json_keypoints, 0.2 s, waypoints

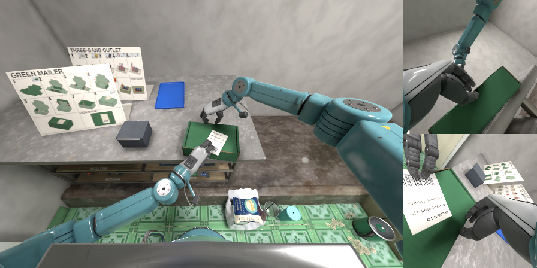R 584 -49 940, 17 -2 -98, 6 100 -1, 27, tips 15 26 124, 21 69 125, 4 67 125. L 427 -35 929, 66 -49 -56, -44 35 -83, 14, tips 16 -32 124, 21 -61 125, 4 -61 125. Base. Head 0 50. Camera 132 0 1392, 64 0 -77, 0 -100 0
{"right": {"points": [563.2, -47.0, 1057.8, 582.6, -72.2, 939.8, 585.3, -25.6, 939.5], "thumb": [15.3, 26.3, 124.4], "index": [21.1, 68.5, 125.2], "middle": [4.2, 67.4, 125.3]}, "left": {"points": [347.5, 24.5, 996.3, 419.6, -28.8, 914.7, 434.6, -40.6, 942.8], "thumb": [15.9, -32.0, 123.8], "index": [21.1, -61.2, 125.3], "middle": [3.6, -60.8, 124.9]}, "base": [0.0, 0.0, 0.000], "head": [0.000, 0.879]}

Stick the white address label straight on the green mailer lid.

{"right": {"points": [564.6, -48.3, 1051.1, 583.7, -76.1, 933.4, 586.7, -27.8, 932.4], "thumb": [15.5, 26.0, 123.8], "index": [21.2, 72.1, 126.3], "middle": [4.2, 67.1, 125.4]}, "left": {"points": [357.1, 30.3, 969.6, 422.3, -26.6, 884.4, 438.7, -41.0, 914.7], "thumb": [16.0, -29.8, 124.1], "index": [21.1, -60.4, 125.4], "middle": [3.6, -60.3, 124.9]}, "base": [0.1, 0.0, 0.000]}
